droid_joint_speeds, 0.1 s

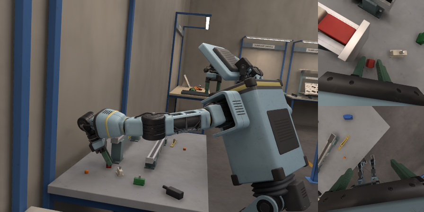R joints 157 38 -94 106 -53 101 -109, 400 -163 333, 0 0 -100, 0 -100 0, 110. L joints 85 75 -61 58 102 -109 -142, 388 606 26, -29 -41 -87, -81 59 0, 32. Torso joints 403. Base. Camera -605 1346 501, 69 -71 -16, -70 -70 10

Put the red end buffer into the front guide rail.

[0.00, 0.00, 0.00, 0.00, 0.00, 0.00, 0.00, 0.00, 0.00, 0.00, 0.00, 0.00, 0.00, 0.00, 0.00, 1.00, 0.000, 0.000, 0.000, 0.00]
